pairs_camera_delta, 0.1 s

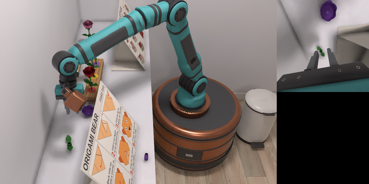R -281 80 1278, 2 86 51, 100 -6 6, 29. Base. Camera 1048, 0 -74 -67

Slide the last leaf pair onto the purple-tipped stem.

position x=-13 y=+74 z=-7 rotation rx=-5.9 ry=-5.5 rz=-5.8 | base forward=+0 left=+0 turn_left=+0.0
